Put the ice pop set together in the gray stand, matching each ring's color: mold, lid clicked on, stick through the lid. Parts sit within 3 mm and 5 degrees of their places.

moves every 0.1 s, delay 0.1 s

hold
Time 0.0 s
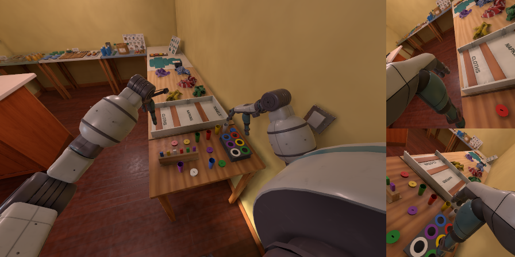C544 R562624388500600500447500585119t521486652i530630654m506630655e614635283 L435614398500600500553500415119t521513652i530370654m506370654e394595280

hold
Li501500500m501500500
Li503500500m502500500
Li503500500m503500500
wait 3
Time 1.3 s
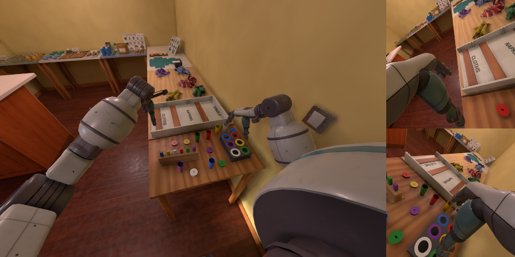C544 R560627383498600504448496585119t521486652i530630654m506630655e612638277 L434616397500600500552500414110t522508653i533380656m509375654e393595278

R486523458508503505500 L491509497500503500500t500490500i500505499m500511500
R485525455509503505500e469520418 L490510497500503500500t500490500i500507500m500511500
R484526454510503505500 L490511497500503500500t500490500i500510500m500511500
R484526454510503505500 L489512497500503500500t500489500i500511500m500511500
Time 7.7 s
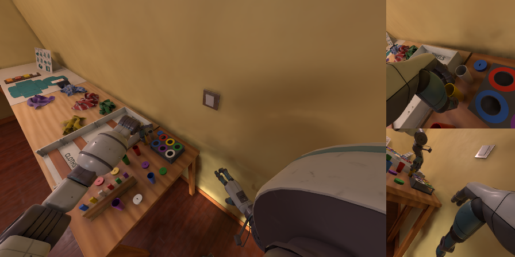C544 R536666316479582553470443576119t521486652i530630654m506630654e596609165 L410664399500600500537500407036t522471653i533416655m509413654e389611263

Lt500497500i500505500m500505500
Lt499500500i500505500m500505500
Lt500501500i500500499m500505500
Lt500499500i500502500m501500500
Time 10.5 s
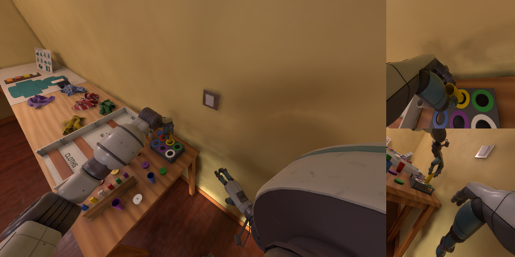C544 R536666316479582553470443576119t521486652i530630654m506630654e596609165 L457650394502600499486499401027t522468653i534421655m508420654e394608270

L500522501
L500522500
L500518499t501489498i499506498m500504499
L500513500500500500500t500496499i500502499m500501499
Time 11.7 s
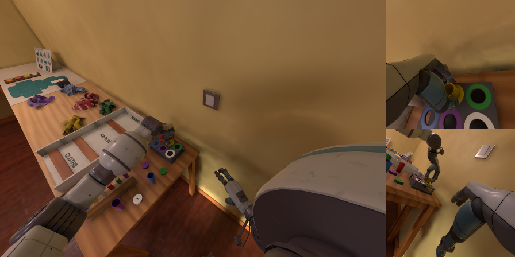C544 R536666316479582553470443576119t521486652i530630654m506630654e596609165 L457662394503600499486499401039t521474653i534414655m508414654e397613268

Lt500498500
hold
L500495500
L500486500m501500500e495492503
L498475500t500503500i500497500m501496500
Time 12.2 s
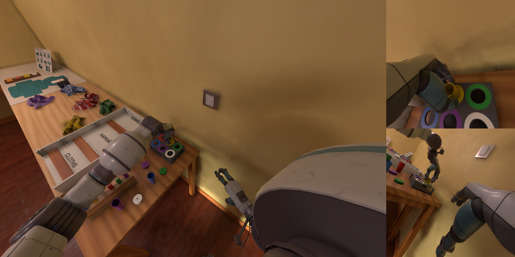C544 R536666316479582553470443576119t521486652i530630654m506630654e596609165 L457661394503600499486499401041t521473653i533411655m508411654e397613268

L495466499t500504500i500496500m500495500
L485471494t500504500m500496500
L468484489
L455497486500500501500
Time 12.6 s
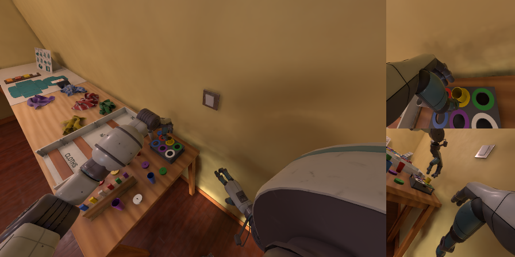C544 R536666316479582553470443576119t521486652i530630654m506630654e596610165 L454649393503600499486500401048t521476653i533407655m509407654e392608268

L452502485e472495476
L453503485e473494476
L454503485500500500500e475495475
L454505485e477496475
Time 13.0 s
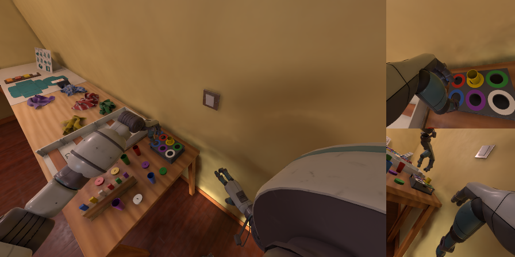C544 R536666316479582553470443576119t521486652i530630654m506630654e597609165 L435649387502600500486500401050t521477653i533407655m509407654e381606258

L453504486500500501500
L455504486
L459505487
L468507489
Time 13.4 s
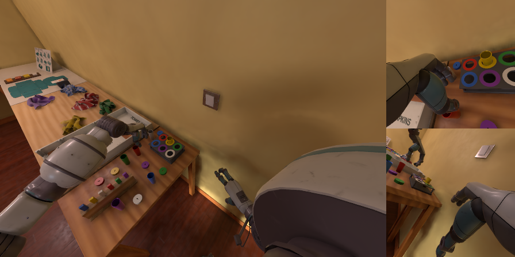C544 R536666316479582553470443576119t521486652i530630654m506630654e597609165 L415650380501600500486500401050t521477653i533407655m509407654e372604247

L478508493
L488507496500500501500
L496503499
hold
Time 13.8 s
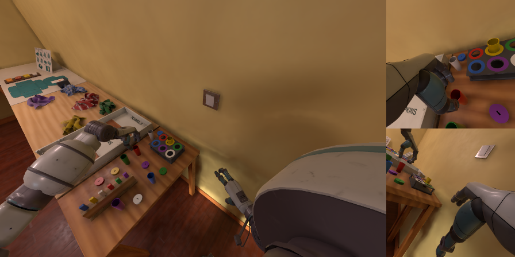C544 R536666316479582553470443576119t521486652i530630654m506630654e597609165 L404653377500600500486500401050t521477653i533407655m509407654e369604242

hold
L500510500
L499519500t500498500i500502500m500502500
L500523500t500497500m500501500
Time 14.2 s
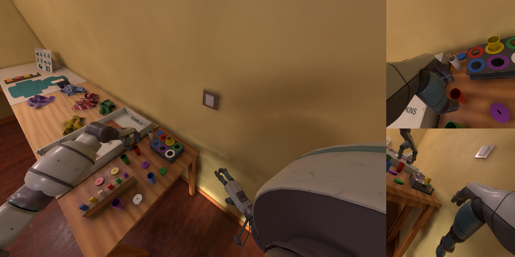C544 R536666316479582553470443576119t521486652i530630654m506630654e596610165 L404656377500600500485500401050t521477653i533407655m509407654e369605242

L500519501t500493499i500504499m500502499
L500515500t500497500i500503500m500502500e502503499
L500511500t500496500i500505500m500504500e501501499
Li500504500
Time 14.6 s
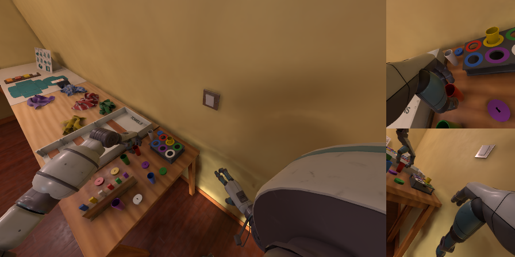C544 R536666316479582553470443576119t521486652i530630654m506630654e596609165 L404664377500600500485500401041t521472653i533411655m509409654e371607241

Lt500497500i500505500m500504500
Lt500497500i500505500m500504500
Lt500496500i500505500m500504500
Li500505500m500504500
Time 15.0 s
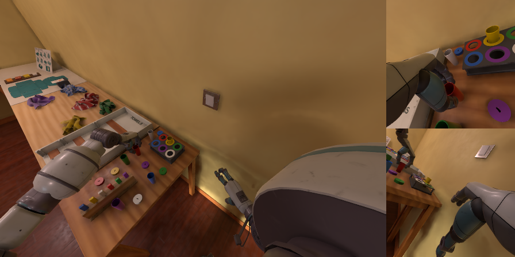C544 R536666316479582553470443576119t521486652i530630654m506630654e596610165 L404665377500600500485500401033t522469653i533417655m509414654e371608241

Lt500501500i501500500m500504500
Lm500504501
Li500499500m500504501
Lt500496499i499503499m500500499
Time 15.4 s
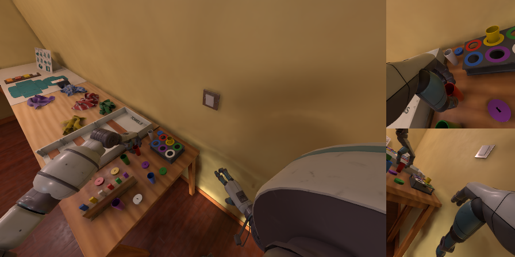C544 R536666316479582553470443576119t521486652i530630654m506630654e596610165 L404665377500600500485500401032t521470653i534417655m509419655e371608241

Lt500491499i499505499m500501499
L501499500
L502492501t501492499m500503499
L506483504t502492498i499506499m500504498
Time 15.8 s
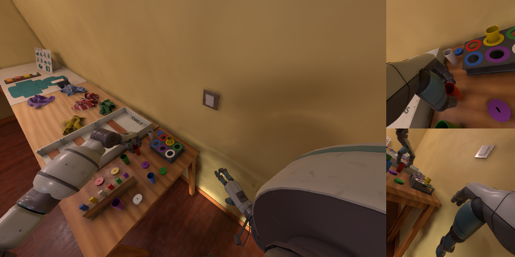C544 R536666316479582553470443576119t521486652i530630654m506630654e596610165 L404664377500600500485500401029t521467653i534418655m509418655e371608241

L513476509t502491498
L521474514t501490498i499507499m500505499
L527472519
L531473522i499507498
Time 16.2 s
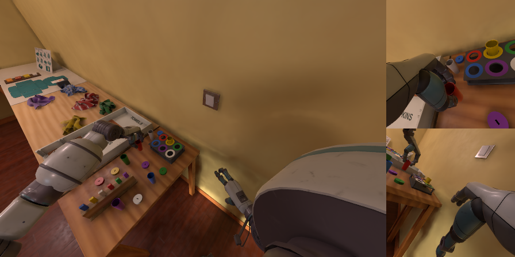C544 R536666316479582553470443576119t521486652i530630654m506630654e596610165 L411654382500600500486500401028t521467653i534419655m509419654e372605246

L534482524e516494530
L536491525e520496531
L538496526e524499531
L538498527e526499530
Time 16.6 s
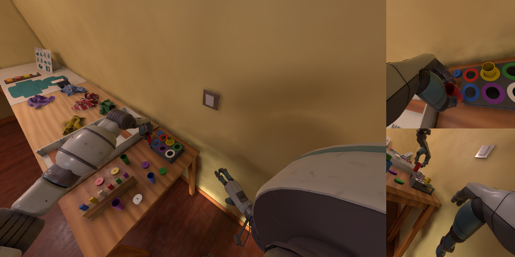C544 R536666316479582553470443576119t521486652i530630654m506630654e596609165 L426648392500600499486499401028t521468653i534420655m509420654e379603259

L536500525t502488497m499504498e526499527
L532501521m499505498e524499523
L524502516t503486497i499507498
L515502511i499508498
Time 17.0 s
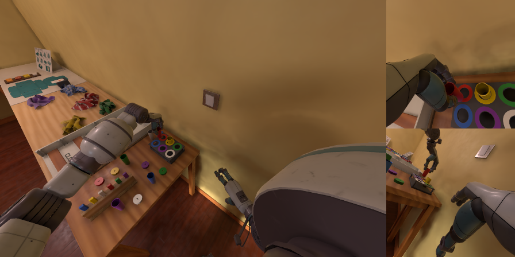C544 R536666316479582553470443576119t521486652i530630654m506630654e596610165 L440648402500600499485499401027t521467653i534419655m509420654e390602271

L507501505
hold
hold
hold
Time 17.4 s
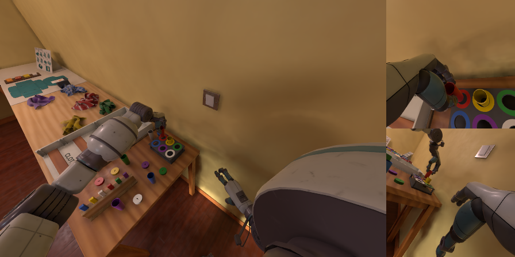C544 R536666316479582553470443576119t521486652i530630654m506630654e596610165 L443648404500600500485500401027t521467653i534419655m509420654e393602274

L498507500500500497500
L497515500500500495500
L498523499500500496500
L500524499
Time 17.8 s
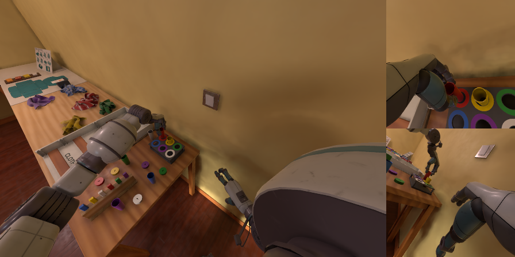C544 R536666316479582553470443576119t521486652i530630654m506630654e596609165 L442652404504600500486500401027t521467653i534419655m509420654e394604273

L501522500
L500517500t501490498i499507498
L500512500t500496499i500502499m500501499
L500509500t500501500i500499500m500499500
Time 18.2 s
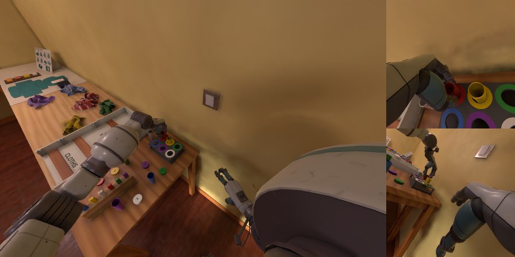C544 R536666316479582553470443576119t521486652i530630654m506630654e596609165 L443661404505600500485501401027t521467653i534419655m509420654e396608271

L500504500
Lt500501500i500499500m500499500
Li500499500m500499500
Lt500503500i500497500m500497500
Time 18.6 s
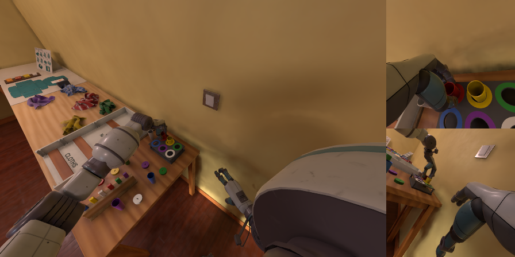C544 R536666316479582553470443576119t521486652i530630654m506630654e596610165 L443662404505600500485501401031t521469653i534417655m509418654e396609271

Lt500506500i500493500m500493500
Lt500505500i500494500
Lt500502500i499497500
hold
